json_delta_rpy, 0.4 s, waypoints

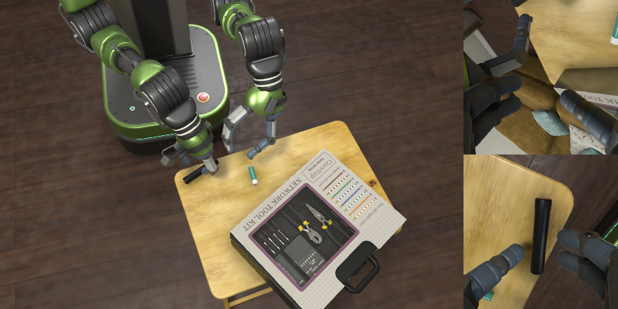R 634 65 682, 0 0 -100, -80 -59 0, 31, tips 0 -24 145, 12 24 146, -12 23 146. L 656 163 767, 55 -54 -63, 27 84 -48, 36, tips 0 27 145, 12 -26 146, -12 -26 146. Camera 1073 53 1573, -45 10 -89, 19 98 1

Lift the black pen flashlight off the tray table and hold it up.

{"right": {"position": {"x": -0.1, "y": 1.3, "z": -44.0}, "rotation": {"roll": 0.0, "pitch": -0.3, "yaw": -0.9}, "grip": 0.25, "thumb": {"thumb_x": 0.0, "thumb_y": -1.0, "thumb_z": 0.0}, "index": {"index_x": 0.0, "index_y": -0.4, "index_z": -0.2}, "middle": {"middle_x": 0.0, "middle_y": 0.5, "middle_z": 0.0}}, "left": {"thumb": {"thumb_x": 0.0, "thumb_y": -0.5, "thumb_z": -0.1}, "index": {"index_x": 0.0, "index_y": 0.7, "index_z": -0.4}, "middle": {"middle_x": 0.0, "middle_y": 0.7, "middle_z": -0.4}}}
